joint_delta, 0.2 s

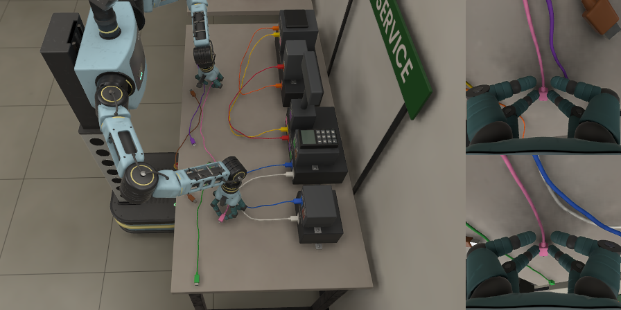R joints 76 73 -99 98 74 -80 59, 409 -438 17, -13 -22 -97, 87 -50 0, 17, tips 19 -17 109, 19 17 109, -19 14 130, -19 -13 129. L joints 82 45 -113 125 60 -83 59, 359 180 15, 12 23 -97, -88 47 0, 17, tips 19 17 109, 19 -16 109, -19 -14 130, -19 14 129. Torso joints 741. Base. Camera 415 -981 1270, 2 53 -85, 100 -3 1

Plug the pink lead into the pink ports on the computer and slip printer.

R539520523551508442468501t500500500i500500500m500486494r500514494 L524516517521527482480501t500500500i500500500m500514494r500486494
